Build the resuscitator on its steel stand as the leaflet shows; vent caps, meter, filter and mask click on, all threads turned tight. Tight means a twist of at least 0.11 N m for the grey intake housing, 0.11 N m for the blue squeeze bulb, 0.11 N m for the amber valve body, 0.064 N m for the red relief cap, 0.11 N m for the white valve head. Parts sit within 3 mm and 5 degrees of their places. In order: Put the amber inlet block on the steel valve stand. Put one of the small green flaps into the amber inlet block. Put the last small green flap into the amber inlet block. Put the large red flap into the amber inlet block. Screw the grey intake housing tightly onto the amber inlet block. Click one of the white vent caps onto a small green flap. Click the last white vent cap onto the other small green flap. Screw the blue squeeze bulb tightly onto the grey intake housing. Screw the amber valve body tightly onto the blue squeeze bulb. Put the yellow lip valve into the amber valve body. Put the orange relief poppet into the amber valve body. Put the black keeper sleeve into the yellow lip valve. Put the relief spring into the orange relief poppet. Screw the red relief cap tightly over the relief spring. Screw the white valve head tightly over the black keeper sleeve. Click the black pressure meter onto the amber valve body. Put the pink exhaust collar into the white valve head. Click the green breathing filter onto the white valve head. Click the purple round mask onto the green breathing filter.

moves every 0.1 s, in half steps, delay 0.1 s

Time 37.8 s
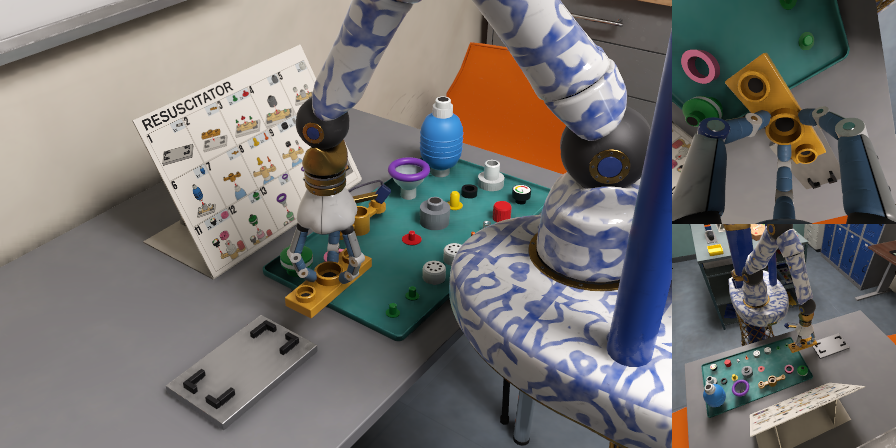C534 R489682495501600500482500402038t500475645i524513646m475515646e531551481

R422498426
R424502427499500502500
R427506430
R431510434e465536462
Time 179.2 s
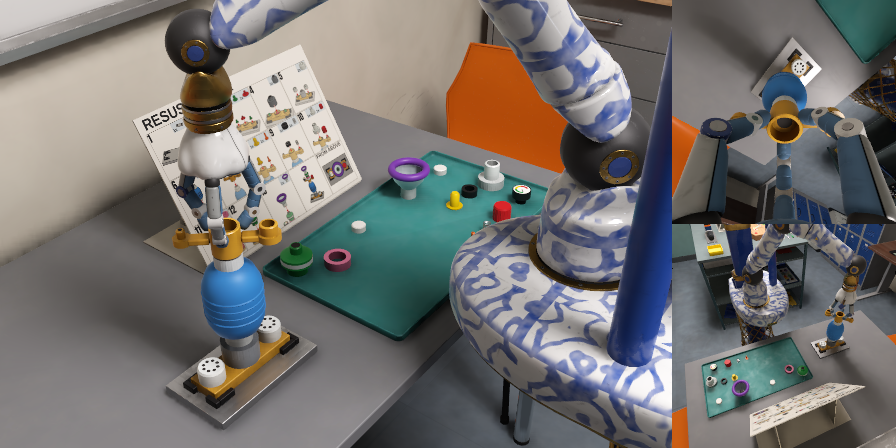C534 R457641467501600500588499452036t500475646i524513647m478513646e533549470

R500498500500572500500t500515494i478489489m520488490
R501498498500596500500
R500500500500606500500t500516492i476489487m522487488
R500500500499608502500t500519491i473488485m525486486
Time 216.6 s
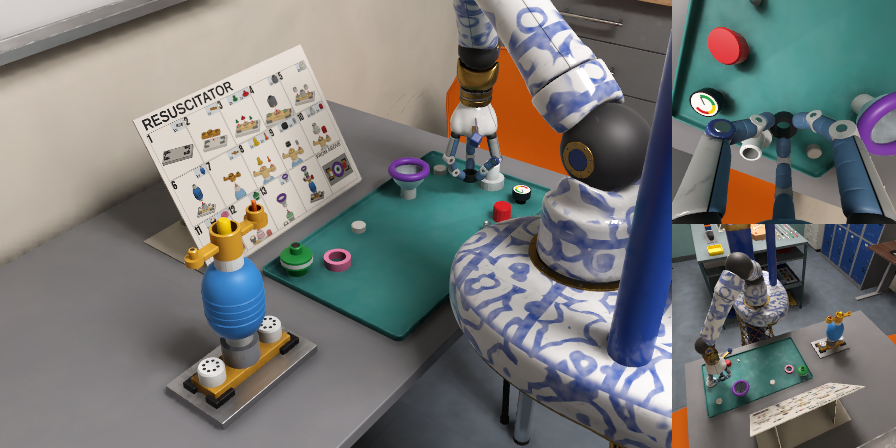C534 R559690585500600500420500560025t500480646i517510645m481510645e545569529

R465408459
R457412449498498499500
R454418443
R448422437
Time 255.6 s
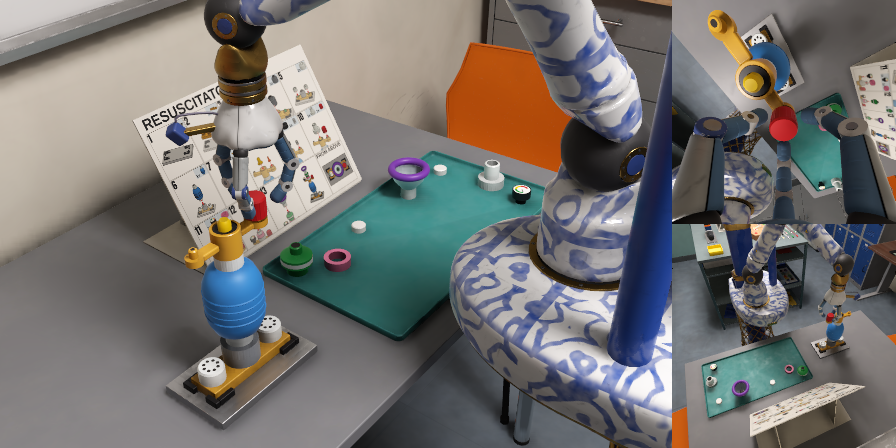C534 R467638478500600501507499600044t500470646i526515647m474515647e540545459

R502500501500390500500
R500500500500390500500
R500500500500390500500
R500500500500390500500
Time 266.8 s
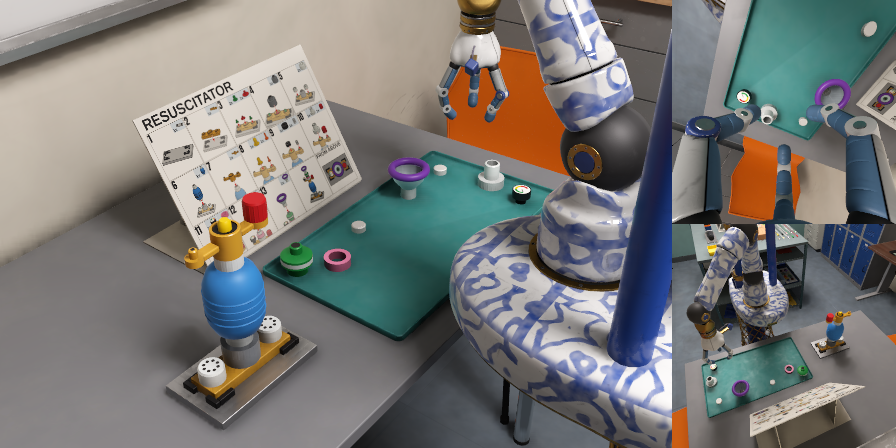C534 R558657580500600499423500564059t500462647i532519646m468519647e551549509

R554570560503438499500e518548577
R547578553503446499500e522550572
R538580544503456499500
R524572528503472499500
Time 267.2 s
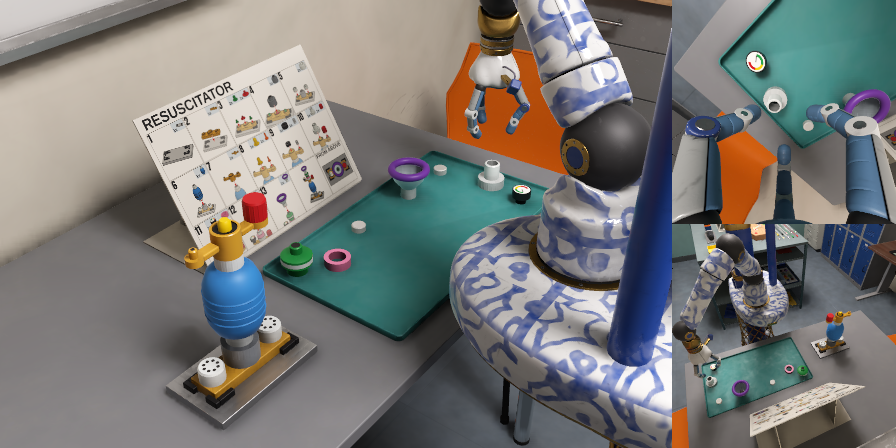C534 R569673592500600499404500527059t500462647i532519646m468519647e555559526

R513562516503484499500
R506548509503492499500
R501536503
R500522500
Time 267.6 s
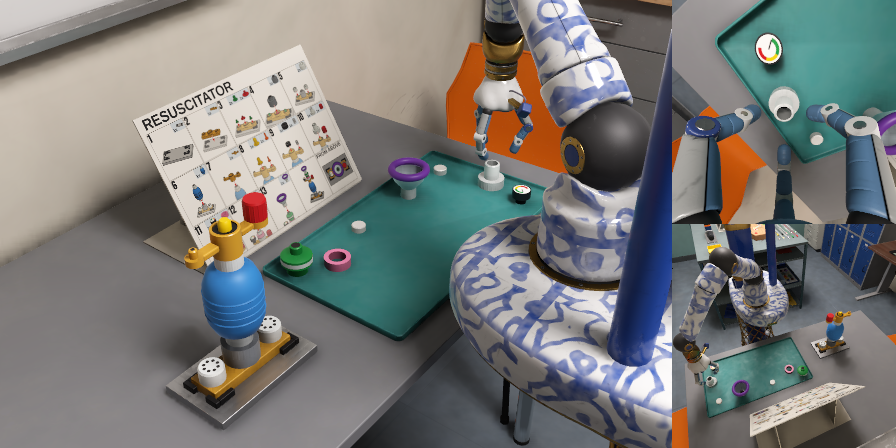C534 R572685595500600500401500516059t500462647i532519646m468519647e558567535

R498512499
R500504500
hold
hold
hold
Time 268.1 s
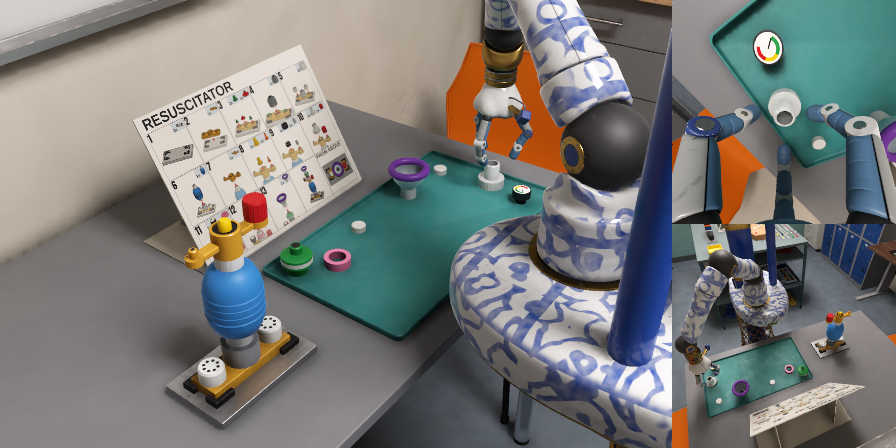C534 R572687595500600500401500516059t500462647i532519646m468519647e558569536

R500504500498500499500t500506500i496498501m505497500
R500510500
R500516500t500506500i496498500m505497500
R500520500t500506500i495497500m505497500
R500522500t500506500i495497500m505497500
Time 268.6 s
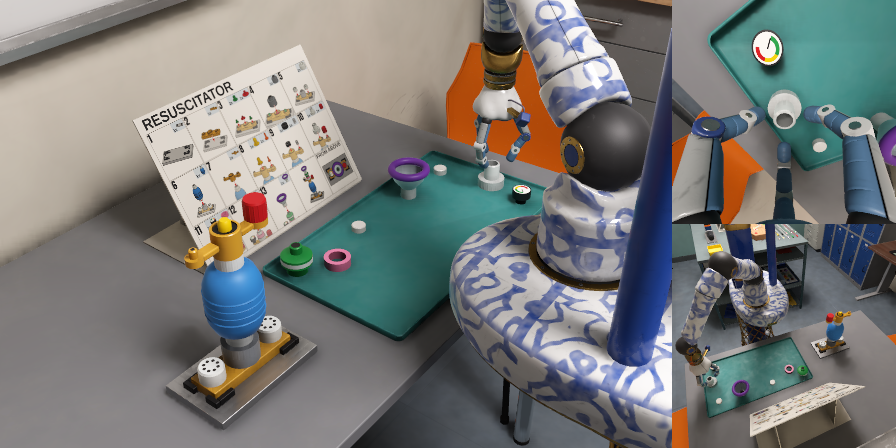C534 R572689595500600500401500516049t500468647i529517647m472516647e558571537

R500522500t500506500i495497500m505497500
R500516500t500506500i495497500m505497500
R500512500t500506500i495497500m505497500
Rt500506500i495497500m505497500
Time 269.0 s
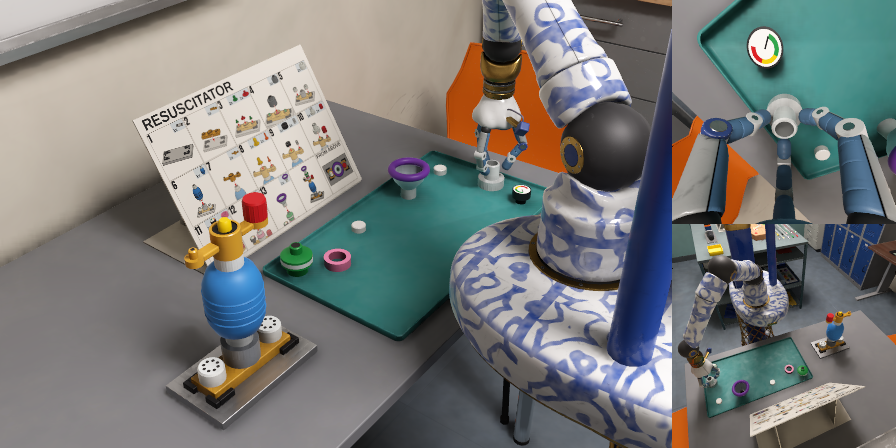C534 R572694595500600499401500516036t500475647i524514647m478513647e558573539

Rt500506500i495497500m505497500
Rt500506500i495497500m505497500
Rt500505498i493496497m507496497
Rt500513493i482490490m518489490
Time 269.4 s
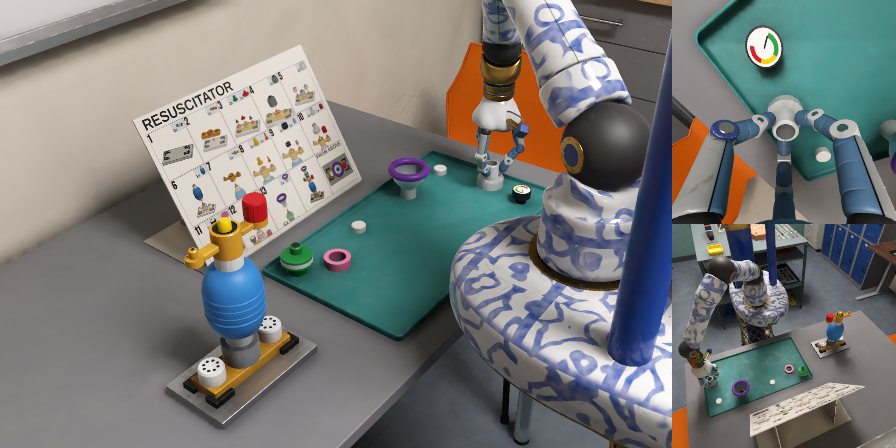C534 R572694595500600500401500516026t500481648i520511648m481511648e558573539

Rt500521487i472484481m527484481
Rt500523486i471483479m529484479
Rt500522488i472483480m529485480
Rt500521488
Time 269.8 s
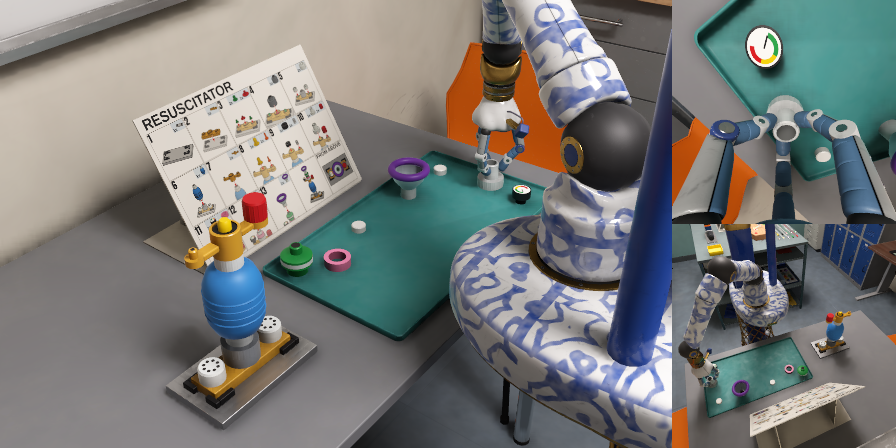C534 R572695595500600500401500516022t500483646i518511647m483509646e558573539

R500492500m529486481
R500482500
R499464497
R498448496
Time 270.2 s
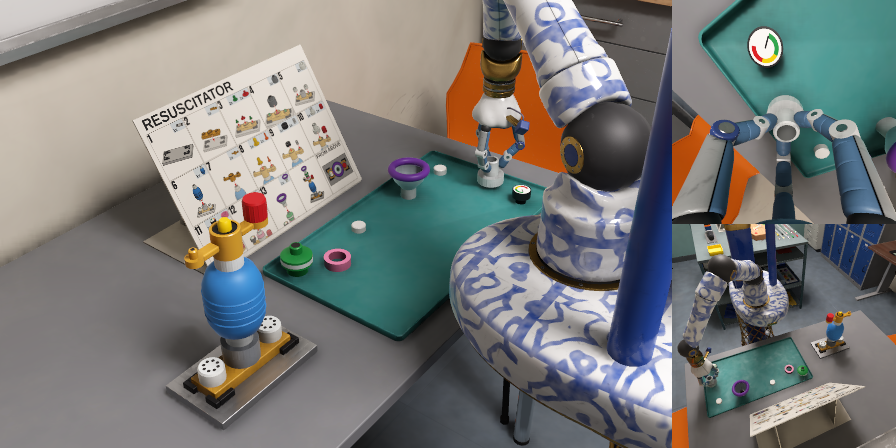C534 R572692595500600500401500516022t500483646i519511646m483509646e558572538

R491428489500490500500e493458464
R483414479498478499500
R472410467498464499500
R464410457498454499500
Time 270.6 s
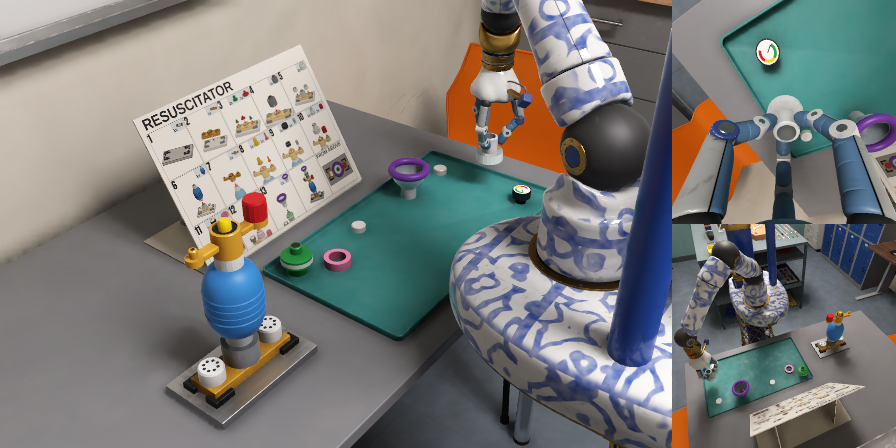C534 R569676592501600500400501505022t500483646i519511646m483509646e557563531

R455414448500448500500
R450418442498442499500t500520489m529487481
R446426437498440499500
R439432433498440499500
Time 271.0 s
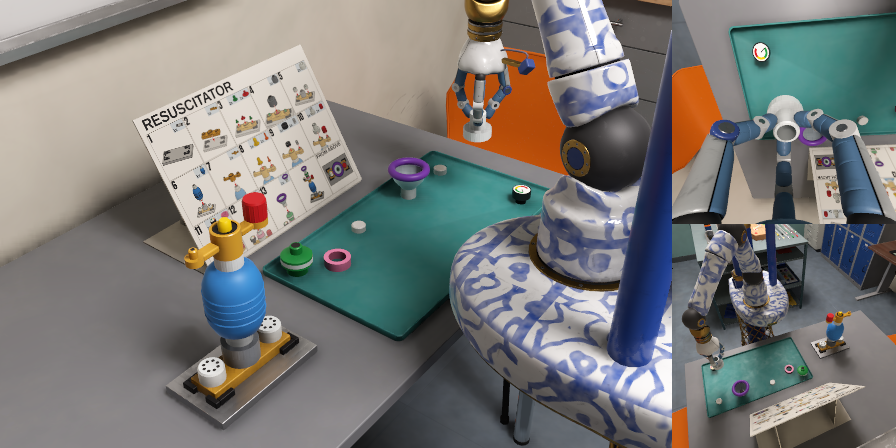C534 R559658581501600500406501466022t500483646i519510646m483510646e559550515

R438438430498440499500
R435442428497440501500
R433446424497440501500i470484480
R433450424498442499500
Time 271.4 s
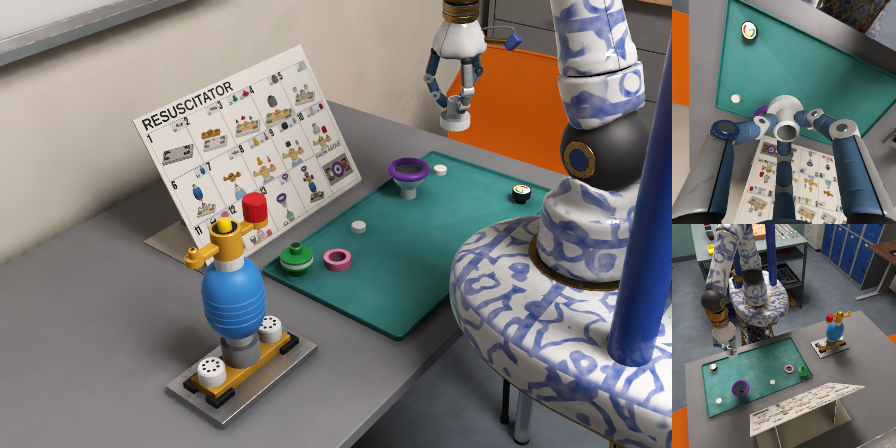C534 R546645566501600500429501429022t500483646i519510647m483510646e563541500

R433454424498442499500
R431456423497442501500
R430460422499442502500
R428462421500440500500
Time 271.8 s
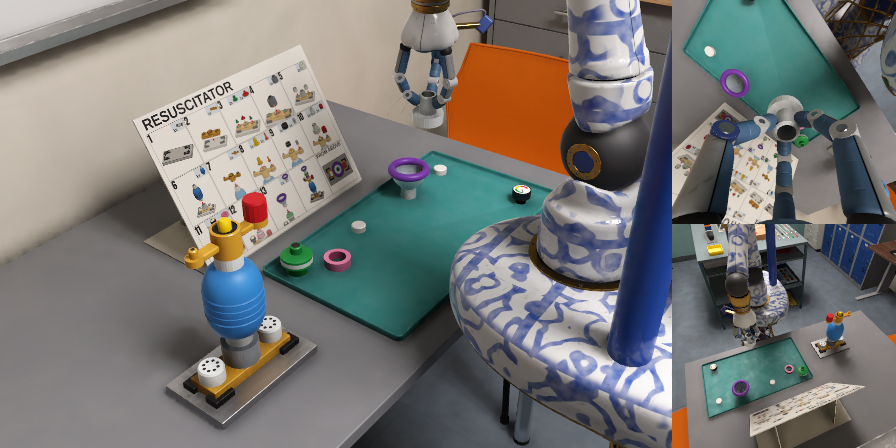C534 R531635550501600500465501406022t500483646i519511647m483510646e568537487

R430464422498440499500
R430466422497442501500
R431470420499442502500i470484480m530487480
R427470418499440502500
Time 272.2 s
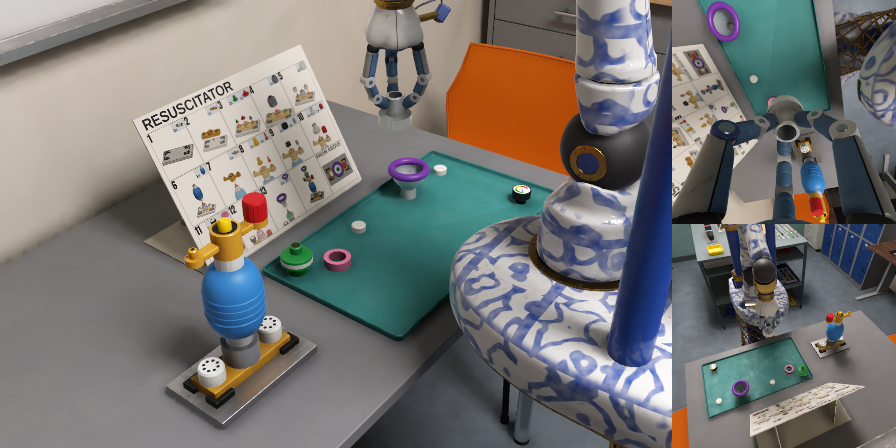C534 R516628533501600501508501400022t500483646i519511647m483510646e570535480

R426472417498440499500
R426476420498442499500
R427478418499442502500
R427480418499442502500
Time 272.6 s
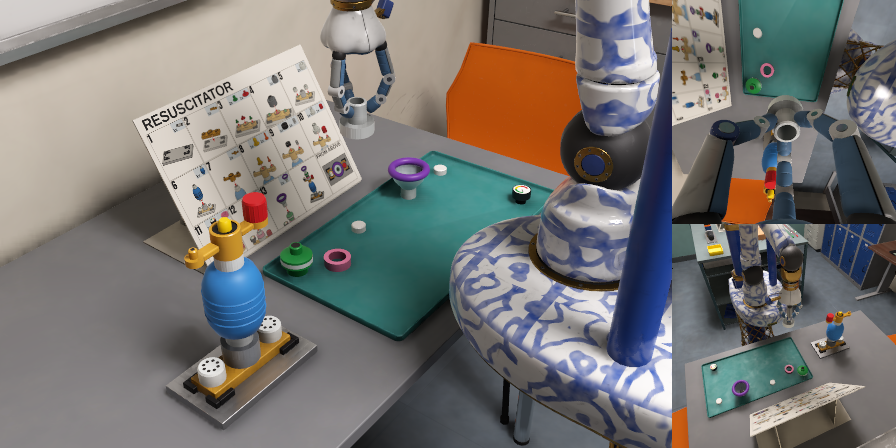C534 R500622516501600501550500413022t500483646i519511647m483510646e569535478

R427480415499442502500
R426484417497442501500
R427486415497440501500
R427490418500442500500
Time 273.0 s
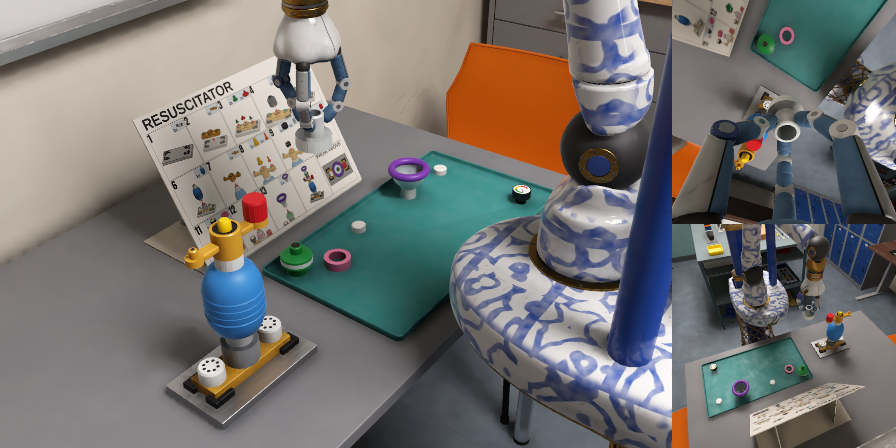C534 R485618498501600501582500443022t500483646i519511647m483510646e563536478

R427492418500442500500
R426496417499444502500e441518494
R429504419499450502500
R434510422499460502500
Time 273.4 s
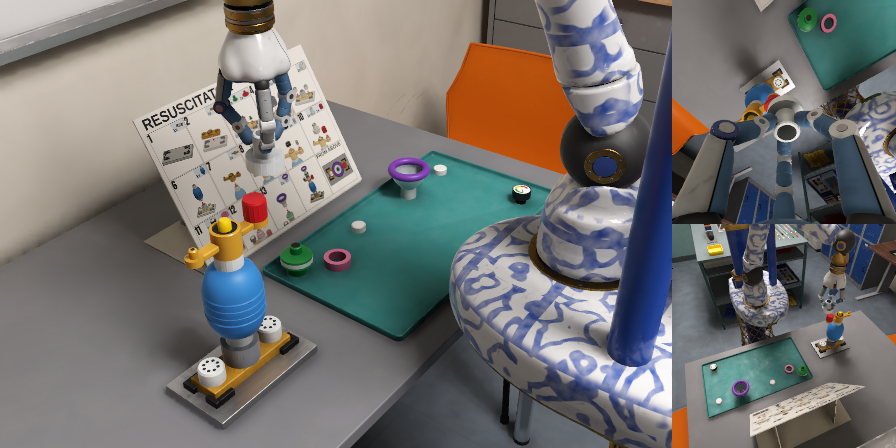C534 R469617480501600501598500481022t500483646i519511647m483510646e551540478

R444518436499474502500
R456524451499484502500t500519490i470485480m530488480
R474526471
R486528486
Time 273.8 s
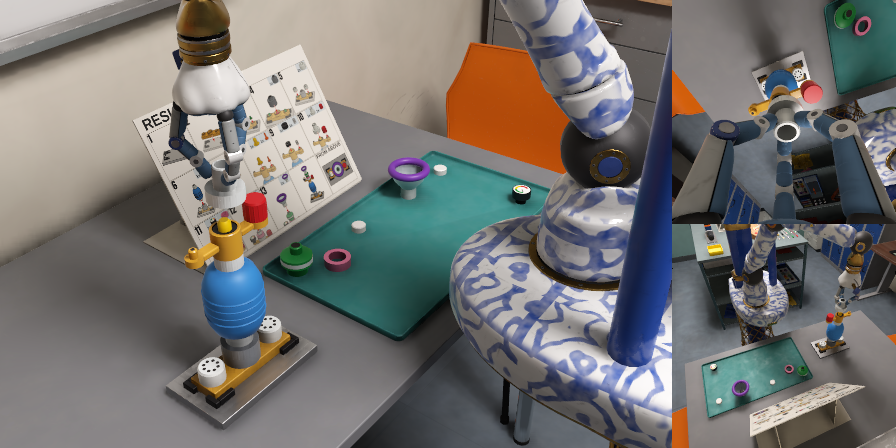C534 R458621468500600501600500500023t500483646i519511647m483510646e538545476

R496522495
R500514500
R502506501
hold
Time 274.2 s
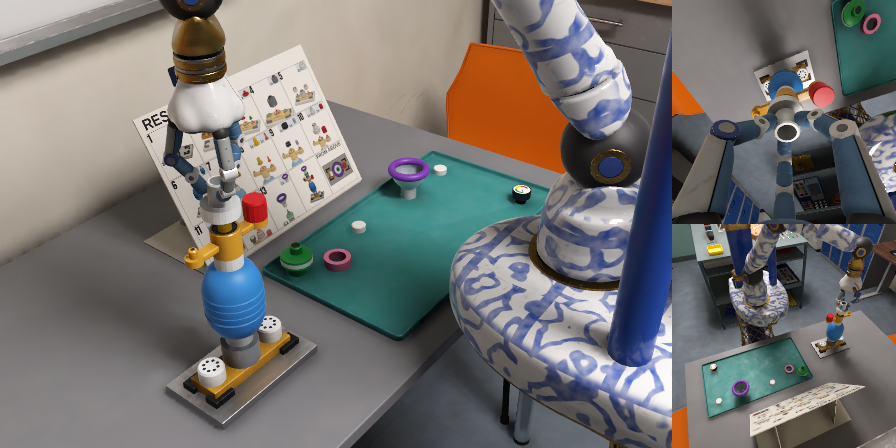C534 R457625467500600501600500500023t500483646i519511647m484510646e536547476

hold
hold
Ri469485479
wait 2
R502504501499500502500
R506510502498500506500
R513514502498500513500
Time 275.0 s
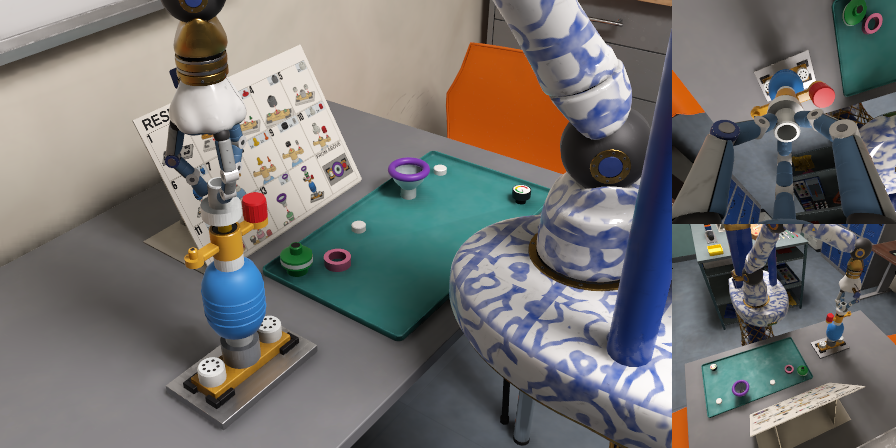C534 R457626467499600500600501500023t500483646i519511647m484510646e536546476

R519516501498500521500
R516514501501500524500
R513512502499500523500
R507508500500500514500
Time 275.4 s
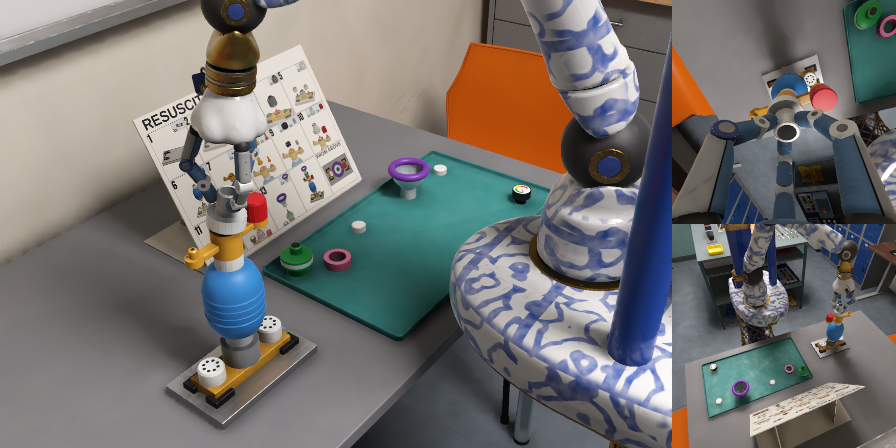C534 R460630467484599500599516500023t500483646i519511647m484510646e545542476

R500506500499500504500
R493504500499500497500
R487502501499500490500t501518491i468486479
R486502500501500481500
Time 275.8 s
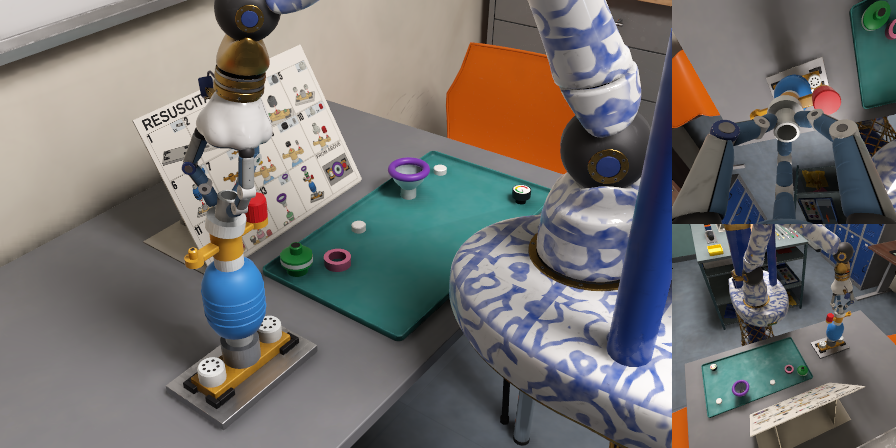C534 R459631467482598499598518500023t500483646i519511647m484510646e548541476

R486504500502500475500
R488506499502500475500
R494506498501500481500
R497506501
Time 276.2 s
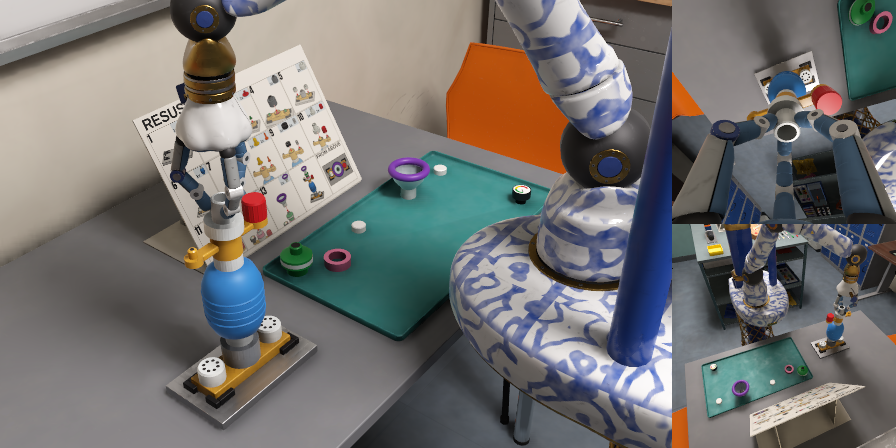C534 R457632467498600500600502500023t500483646i519511647m483510646e537546477

R500504500
R502502501500500500500
hold
R500504500
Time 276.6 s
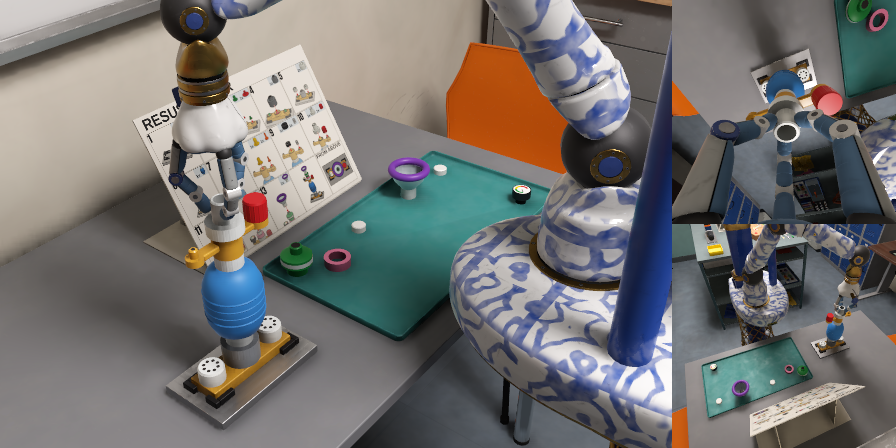C534 R457632467501600500600499500023t500483646i519511646m483510646e535548477

hold
R500502500500504500500
R500502500500520500500
R500504500500542500500
R501504503499574502500
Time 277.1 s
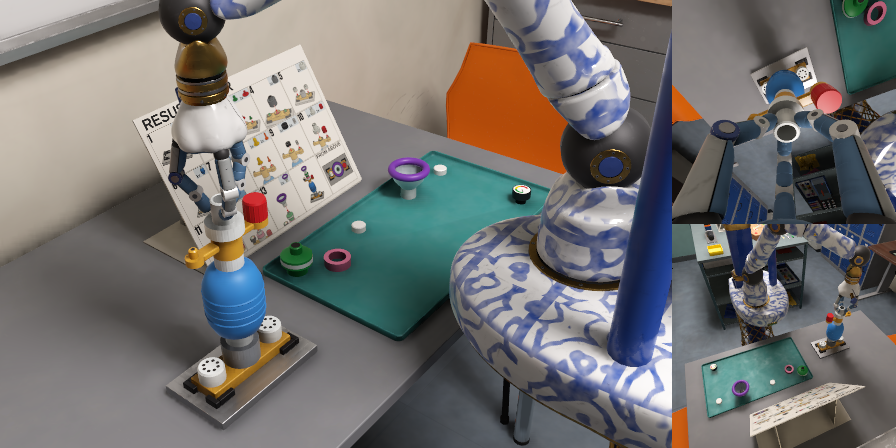C534 R457632467501600500599499490023t500483646i519511646m483510646e534548477

R501504503499600502500
R501504503499610502500
R501504503498612499500
R501504503498614499500
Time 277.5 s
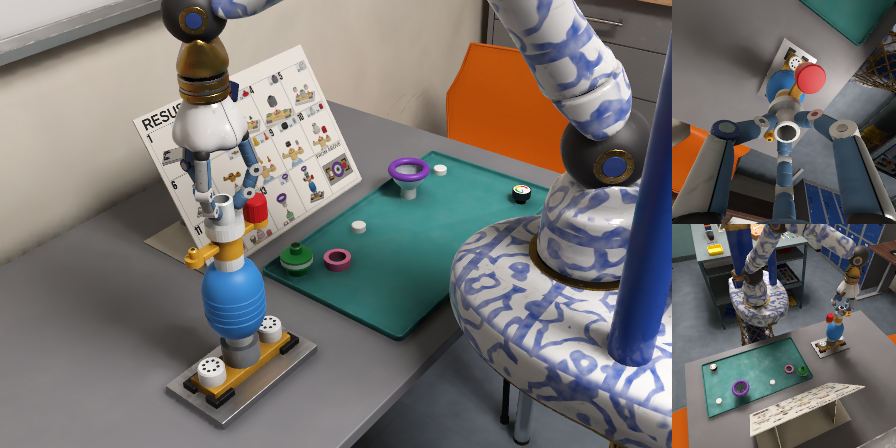C534 R457632467500600500569499428023t500483646i519511646m483510646e535547474

R501504503500614500500
R503504502499614502500
R503504502499614502500
R502504501500614500500e504498476
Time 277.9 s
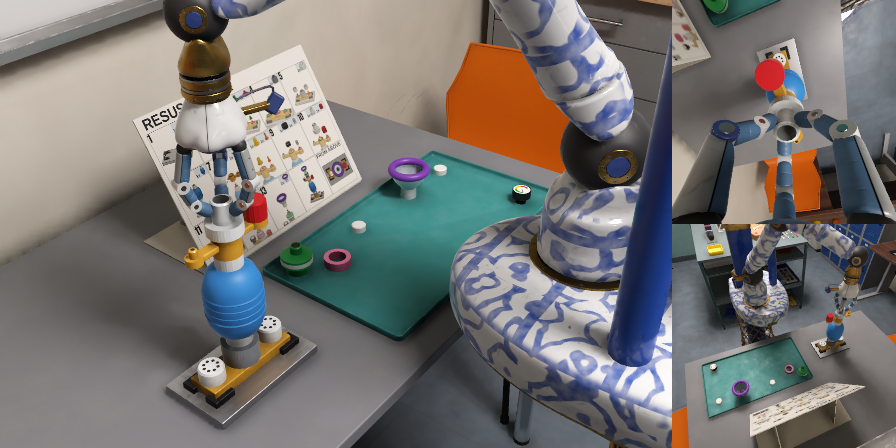C534 R457632468500600499494499400023t500483646i519511646m483510646e535547471

R502504501498614499500
R503504499497612501500t501517491i468485478m531488480
R503504499499612502500
R503504499500614500500
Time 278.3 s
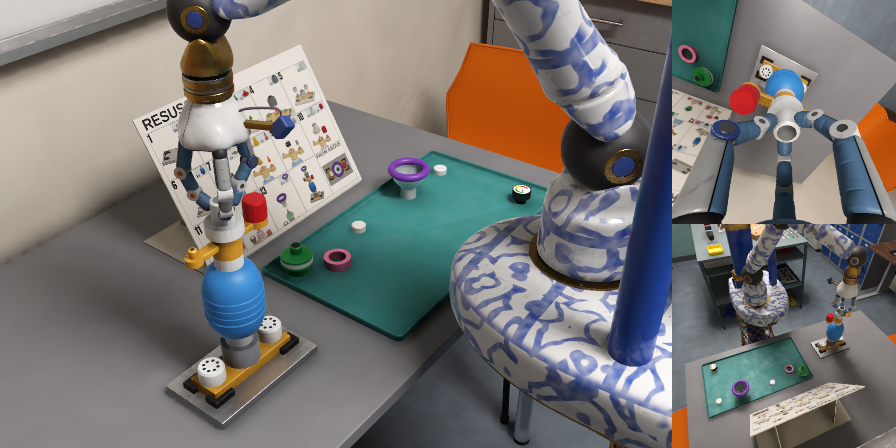C534 R458633468499600499423499436023t500483646i519511646m483510646e536546467

R501504498500614500500
R501504498500614500500
R501504498498614499500e502504475
R501504498497614501500
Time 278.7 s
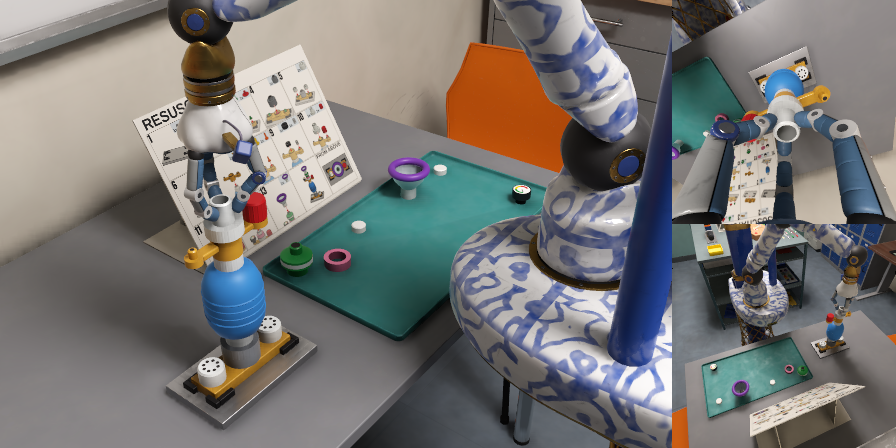C534 R458633467499600500401499514023t500483646i519511646m483510646e537546464

R501504498499612502500
R501504498500614500500
R498504499498614499500
R498504499498612499500
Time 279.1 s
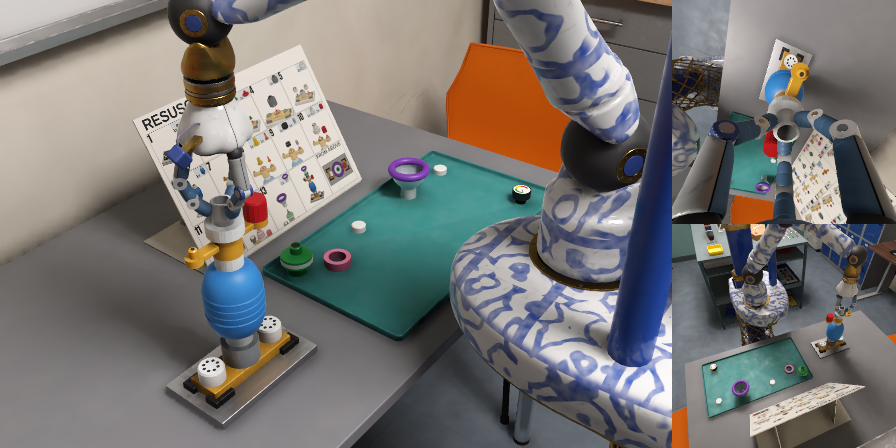C534 R458633467500600501443499582023t500483646i519511646m484510646e537547459

R500504500500614500500
R498504499500614500500e497508472
R498504499500614500500
R497504501500614500500
